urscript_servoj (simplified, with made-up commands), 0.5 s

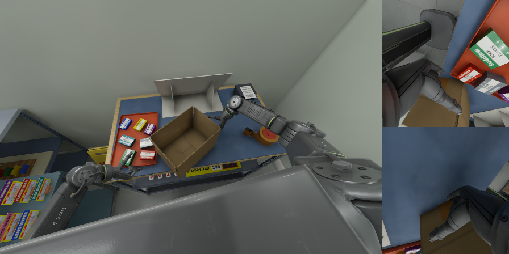R joints 36 44 -54 69 98 -72 134, 500 -216 923, 31 86 -41, -60 -16 -78, 61, tips 13 -11 103, 13 89 104, 5 37 62, -8 34 55, -18 33 50. L joints -19 44 -8 119 -109 64 -9, 359 190 962, 65 -68 -35, 59 16 79, 59, tips 13 11 103, 13 -85 105, 5 -37 62, -8 -34 55, -18 -33 50. Torso joints 904. Base. Head -14 58. Camera 123 -10 1559, 51 -13 -85, -24 -97 0
right: servoj([0.6322, 0.7729, -0.9431, 1.1975, 1.7040, -1.2488, 2.3434])
right: rq_move(61)
right: set_thumb([0.013, -0.011, 0.103])
right: set_index([0.013, 0.089, 0.104])
right: set_middle([0.005, 0.037, 0.062])
right: set_ring([-0.008, 0.034, 0.055])
right: set_little([-0.018, 0.033, 0.050])
left: servoj([-0.3351, 0.7680, -0.1460, 2.0797, -1.8984, 1.1089, -0.1612])
left: rq_move(67)
left: set_thumb([0.013, 0.011, 0.103])
left: set_index([0.013, -0.085, 0.105])
left: set_middle([0.005, -0.037, 0.062])
left: set_ring([-0.008, -0.034, 0.055])
left: set_little([-0.018, -0.033, 0.050])
set_torso([0.904])
set_base([0.000, 0.000, 0.0000])
set_head([-0.2421, 1.0081])

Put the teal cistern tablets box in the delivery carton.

right: servoj([0.6324, 0.7726, -0.9439, 1.2006, 1.7019, -1.2478, 2.3472])
right: set_thumb([0.013, -0.012, 0.103])
left: servoj([-0.3378, 0.7693, -0.1434, 2.0779, -1.8943, 1.1074, -0.1654])
left: rq_move(66)
left: set_thumb([0.012, 0.010, 0.103])
left: set_index([0.013, -0.089, 0.103])
set_base([0.012, 0.015, -0.0372])
set_head([-0.2431, 1.0067])
